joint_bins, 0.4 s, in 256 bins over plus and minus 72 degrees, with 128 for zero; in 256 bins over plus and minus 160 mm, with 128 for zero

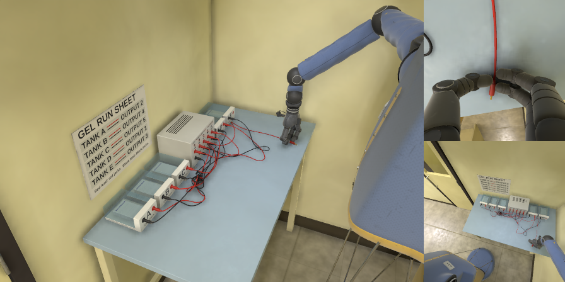R joints 86 74 -124 98 -52 -6 -147, 567 -645 2, 0 0 -100, -20 -98 0, 4, tips 0 -14 159, 15 12 160, -15 13 160. Torso joints 909. Base. Camera 136 843 1016, 43 -71 -55, -86 -51 -2

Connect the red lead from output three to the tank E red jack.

128 128 128 128 128 128 128 6 128 125 128 128 124 128 128 131 128 128 128 128 128
